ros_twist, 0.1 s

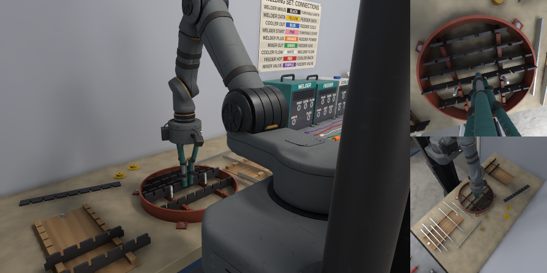R 516 -82 43, 0 0 -100, 50 -86 0, 11. Base. Camera -122 402 440, 72 -63 -30, -66 -75 -1

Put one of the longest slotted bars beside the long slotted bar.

twist: {linear: {x: -0.003, y: -0.004, z: -0.027}, angular: {x: 0.00, y: 0.00, z: 0.00}}
gripper: {position: 0.000}
cmd_vel: {linear: {x: 0.000, y: 0.000}, angular: {z: 0.00}}
